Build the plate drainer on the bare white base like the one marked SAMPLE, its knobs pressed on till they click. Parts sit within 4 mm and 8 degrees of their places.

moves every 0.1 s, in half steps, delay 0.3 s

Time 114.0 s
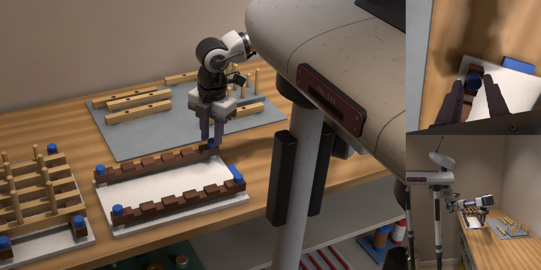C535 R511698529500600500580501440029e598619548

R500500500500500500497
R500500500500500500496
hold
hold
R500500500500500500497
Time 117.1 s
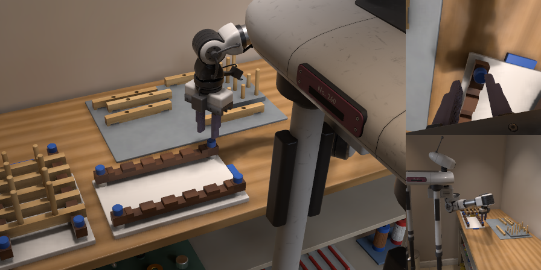C535 R508693533499600500578501437033e596617548

R415512574500522500500e419524519
R416512573503522501500e420520513
R414512573503522501500e420522509
R415510574503522501500
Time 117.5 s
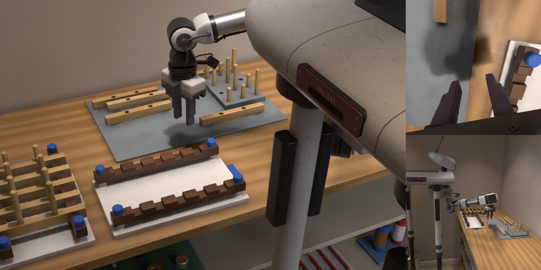C535 R492692547500600500569500428036e581619553

R415512574501520502500
R418514572501520502500
R429522563501516502500
R442528550502512499500
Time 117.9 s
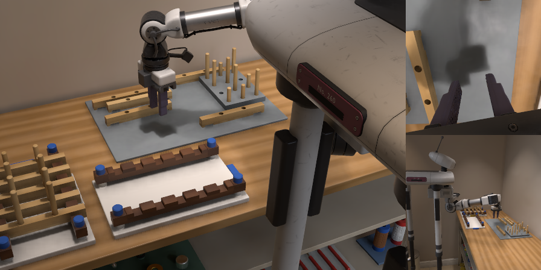C535 R474694562500600500557500418036e563624555

R466530532502508499500
R484526515
hold
R498504501501500502500
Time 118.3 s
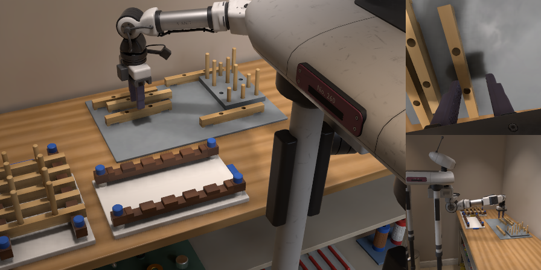C535 R460698575500600500547500412036e547630554

hold
hold
R500518500
R497534499
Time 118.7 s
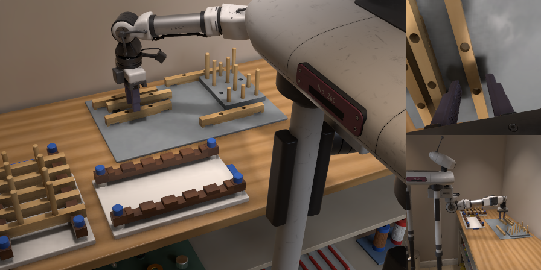C535 R457702577500600500546500411036e544632553

R499536498
R500524500
R501512502
hold
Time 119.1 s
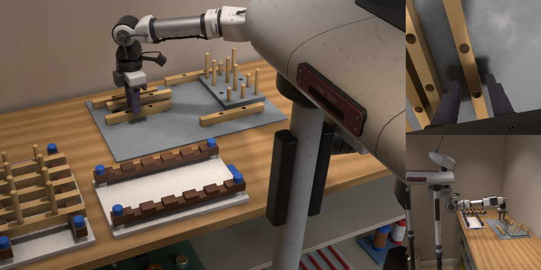C535 R457705577499600500546501411036e544634554

hold
R500500500500500500464
hold
hold
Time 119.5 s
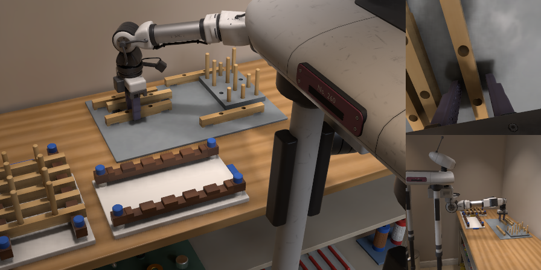C535 R457708577499600501546501411036e544635554

hold
hold
hold
hold
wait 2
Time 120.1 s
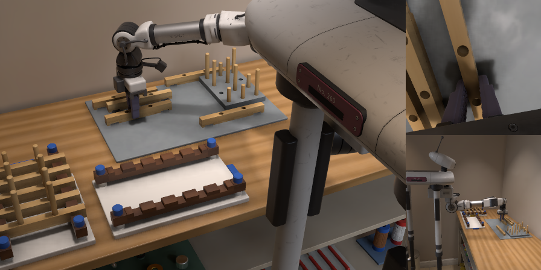C535 R457708577499600501546501411017e544635554

hold
R500486500
R500470496500498500500
R501446480500492500500
R504434459500484500500
R507442434500474500500
R508462414500466500500
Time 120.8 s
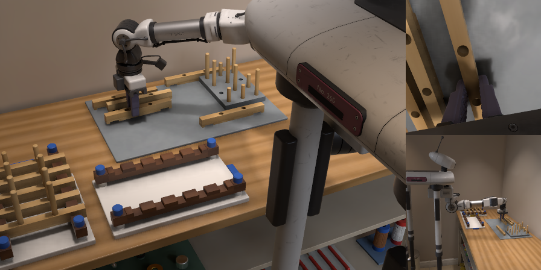C535 R457706577499600500546501411017e544634554

R508482409500460500500
R507492412499458498500
R508496416499460498500
R506496417500460500500
